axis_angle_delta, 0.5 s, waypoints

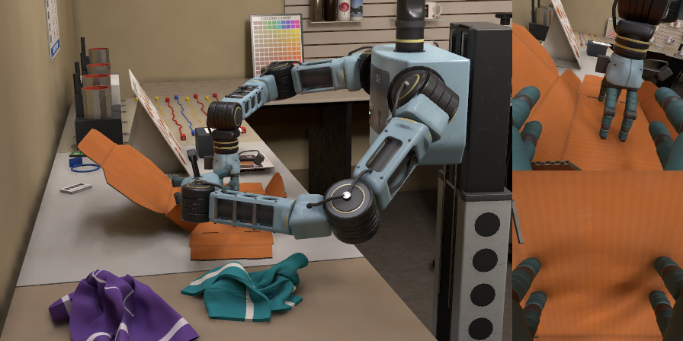R 458 -104 15, 0 0 -100, 0 100 0, 104, tips 18 -60 132, 19 60 131, -19 60 131, -19 -60 132. L 509 36 115, -3 -100 -9, -98 1 19, 104, tips 19 60 131, 19 -61 131, -19 -64 130, -19 60 131. Base. Camera 458 1659 575, -4 -96 -26, -100 4 -2

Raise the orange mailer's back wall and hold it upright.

right position: 0.0 -0.1 -1.1; rotation: 0.70 -0.63 0.35 0.1; gripper: 10.0; thumb: -0.1 0.2 0.0; index: 0.0 -0.3 0.1; middle: 0.0 0.0 0.1; ring: 0.0 0.4 0.1
left position: -5.2 0.1 -0.3; rotation: -0.93 0.33 0.19 4.5; gripper: 10.4; index: 0.0 0.0 0.0; middle: 0.0 0.8 0.3; ring: 0.0 0.0 0.0
base: 0.0 0.0 0.0
